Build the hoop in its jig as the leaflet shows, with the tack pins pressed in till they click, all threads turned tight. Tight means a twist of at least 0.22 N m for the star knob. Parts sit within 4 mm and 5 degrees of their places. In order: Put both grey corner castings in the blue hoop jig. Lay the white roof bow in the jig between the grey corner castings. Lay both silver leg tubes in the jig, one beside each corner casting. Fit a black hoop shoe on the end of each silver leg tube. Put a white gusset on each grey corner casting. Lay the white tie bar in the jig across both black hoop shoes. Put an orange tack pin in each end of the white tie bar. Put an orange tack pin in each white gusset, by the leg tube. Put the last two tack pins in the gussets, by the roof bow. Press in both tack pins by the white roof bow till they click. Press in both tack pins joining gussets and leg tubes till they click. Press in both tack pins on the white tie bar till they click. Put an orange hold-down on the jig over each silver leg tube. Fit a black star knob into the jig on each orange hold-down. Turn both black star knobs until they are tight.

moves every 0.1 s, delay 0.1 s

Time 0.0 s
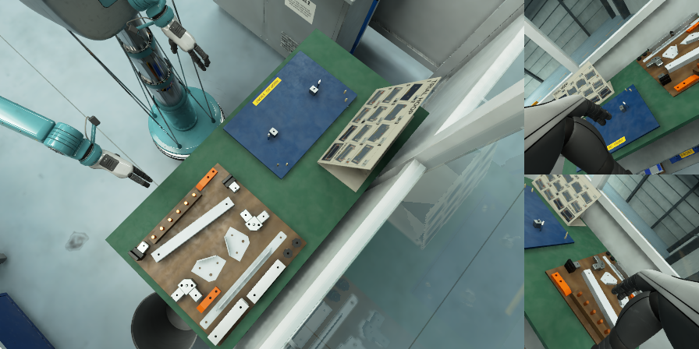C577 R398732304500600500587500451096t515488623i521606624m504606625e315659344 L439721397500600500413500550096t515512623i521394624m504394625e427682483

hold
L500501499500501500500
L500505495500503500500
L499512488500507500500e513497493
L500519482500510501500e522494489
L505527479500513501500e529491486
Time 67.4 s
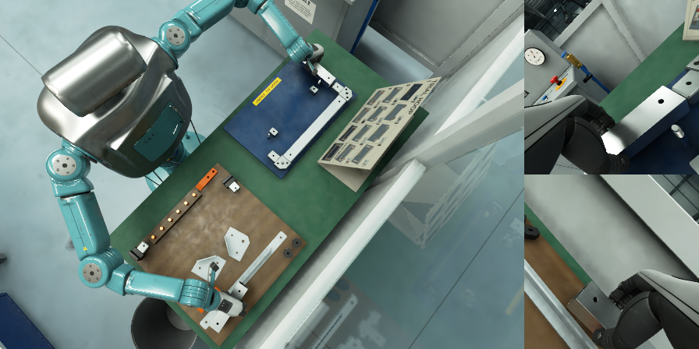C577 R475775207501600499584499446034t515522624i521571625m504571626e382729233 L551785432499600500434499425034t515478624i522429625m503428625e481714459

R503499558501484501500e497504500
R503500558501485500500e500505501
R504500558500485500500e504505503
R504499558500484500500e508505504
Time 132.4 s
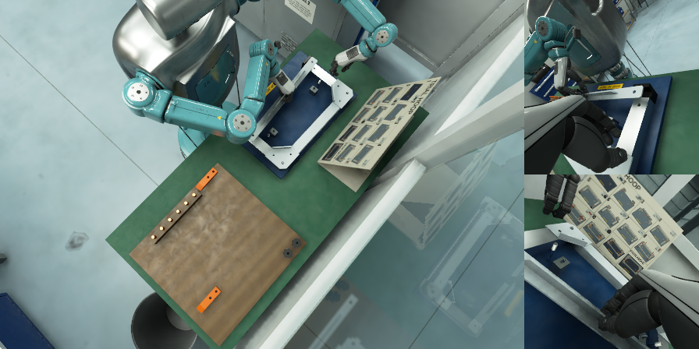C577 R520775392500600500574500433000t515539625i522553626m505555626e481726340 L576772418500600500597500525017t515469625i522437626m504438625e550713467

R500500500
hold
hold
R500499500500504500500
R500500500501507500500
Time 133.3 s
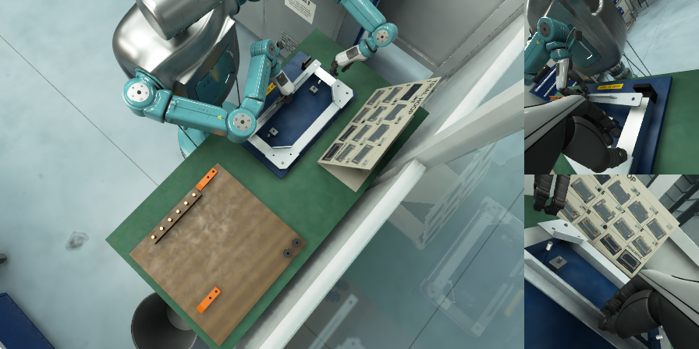C577 R520777392500600500568500427000t515539625i522553626m505555626e481729341 L576772418500600500597500525017t515469625i522437626m504438625e550713467

R500511500
R500508500
R500504500
hold
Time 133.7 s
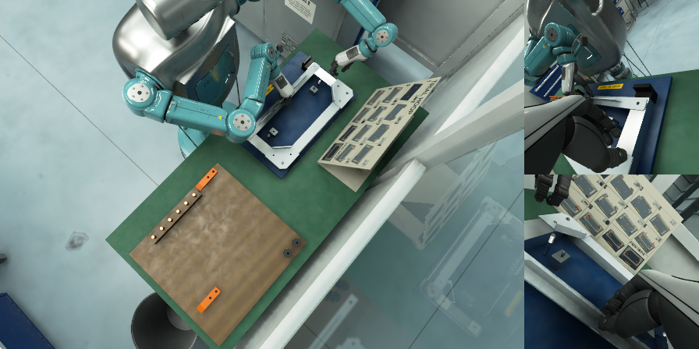C577 R520781392500600500568500427000t515539625i522553626m505555625e480730342 L576772418500600500597500525017t515469625i522437626m504438625e550713467

Rt503513495i498491496m500497498
hold
R500501500t502510497i499493497m500497499
Rt501503499i500498499m500499500
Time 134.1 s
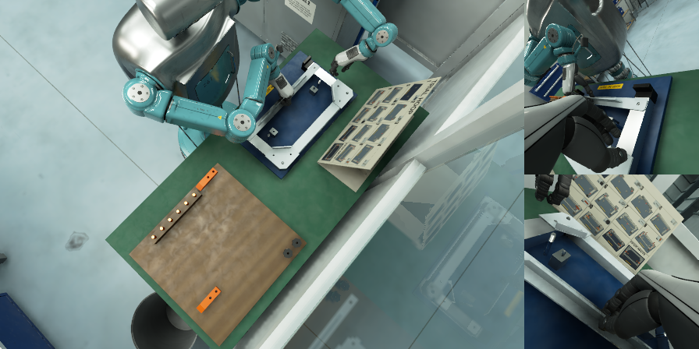C577 R520782393500600500568500427000t515539625i521553626m504555625e480731342 L576772418500600500597500525017t515469625i522437626m504438625e550713467

Rt500499500i501500500m500500501
Rt500499500i500501500m500501500
Rt500498500i500502500m500502500
Rt500498500i500503500m500503499
Rt500495500i500507500m500506500
Rt500493500i500509500m500507500
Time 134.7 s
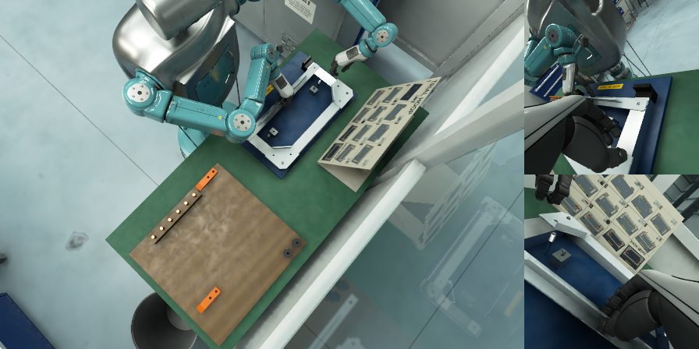C577 R520782392500600500568500427006t515536625i522556626m504558625e480731342 L576772418500600500597500525017t515469625i522437626m504438625e550713467

Rt500495499i499506499m500504500
hold
hold
hold
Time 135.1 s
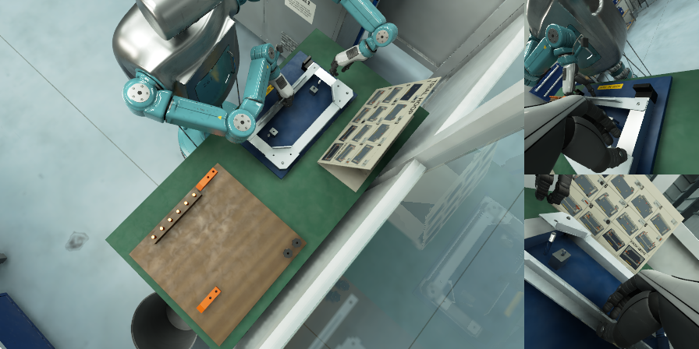C577 R520782392500600500568500427017t515531624i521563625m504563625e480731342 L576772418500600500597500525017t515469625i522437626m504438625e550713467

R500499500t500497500i500503500m500503500 L499500499t500502500i499498500m500497501
R500494499t500496500i500504500m500504500 L496500496500498500500t500504500i499496500m500495501
R501488497 L492500491500495500500
R504480489e501487489 L485499481500491500500i500498500m500498500
R508476479500498500500e500483480 L477500472500488500500
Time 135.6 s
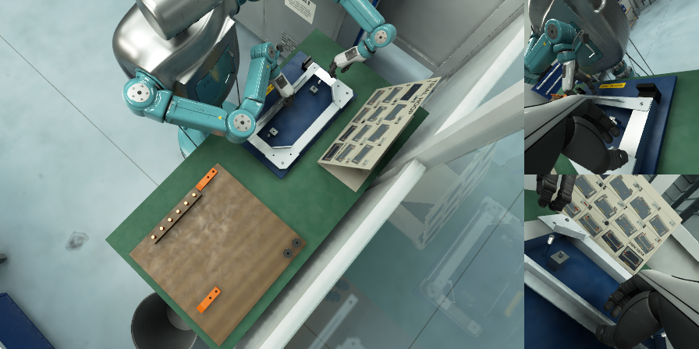C577 R520779392500600500568500427024t515527624i521566625m504566625e480730341 L574772416500600500596500528023t515472625i521434626m504434626e550713468

R512482466500497500500e495485469 L471500465500485500500
R515491456500496500500e490489462 L469500462500483500500
R517497451500495500500e486491459 L468499461499483500500
R517499450500495500500e483492460 L467500462499483500500
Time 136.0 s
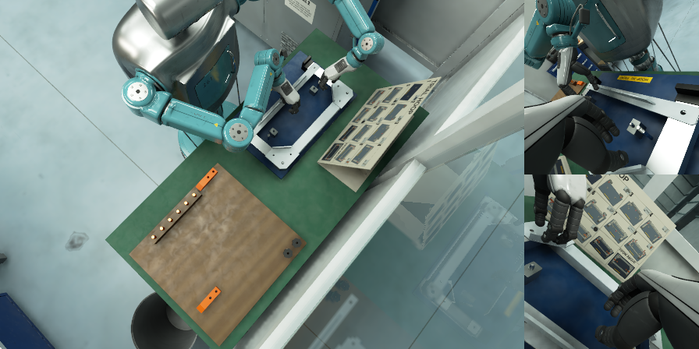C577 R525772379500600500571500430025t515527624i521567625m504567625e478723329 L563772402500600500588499547024t515473625i521433626m504434625e550713469

R517500450500495500500e482493464 L467500461499482500500
R517500450500495500500e481493467 L468500461499482501500
R516500454500496500500 L470500464499484501500
R514500460500497499500 L474499469500486500500
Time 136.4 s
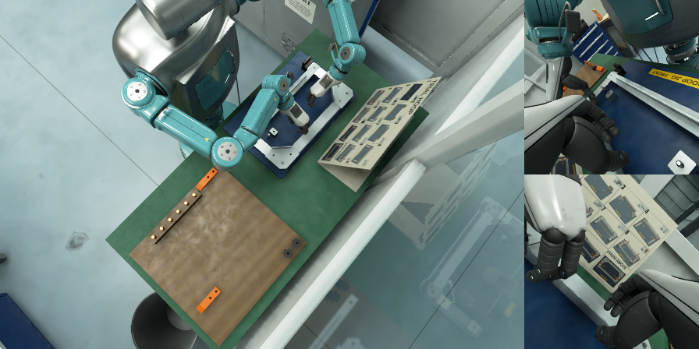C577 R533772355500600500577501436025t515527624i521567625m504567625e469720311 L548772384500600500571500570024t515473625i521433626m504434625e551713466

R509500472500497499500 L481500478500490500500
R505500483 L489500487499494500500
R503500493 L495500494
hold
